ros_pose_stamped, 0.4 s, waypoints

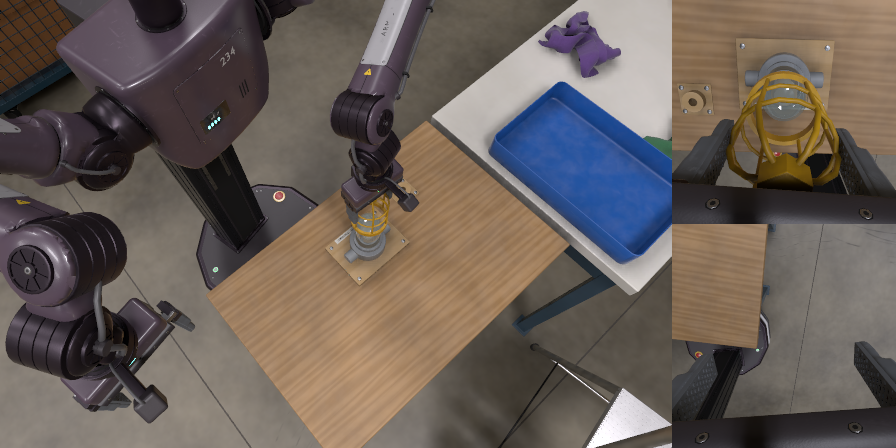R 383 -394 470, 0 0 -100, 0 -100 0, 110. L 428 50 244, 0 0 -100, -28 -96 0, 78. Base. Camera 637 -293 1095, -26 29 -92, 80 60 -4
right_pose: {position: {x: 0.3827, y: -0.3936, z: 0.4703}, orientation: {x: -1.000, y: 0.000, z: 0.001, w: 0.001}}
right_gripper: {position: 0.1100}
left_pose: {position: {x: 0.4284, y: 0.0504, z: 0.2445}, orientation: {x: -0.990, y: 0.140, z: 0.001, w: 0.001}}
left_gripper: {position: 0.0780}
base: {forward: 0.0000, left: 0.0000, turn_left: 0.000}

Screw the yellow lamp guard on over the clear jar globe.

right_pose: {position: {x: 0.3827, y: -0.3936, z: 0.4703}, orientation: {x: -1.000, y: 0.000, z: 0.001, w: 0.000}}
left_pose: {position: {x: 0.4279, y: 0.0502, z: 0.1820}, orientation: {x: -0.990, y: 0.140, z: 0.001, w: 0.001}}
left_gripper: {position: 0.0721}
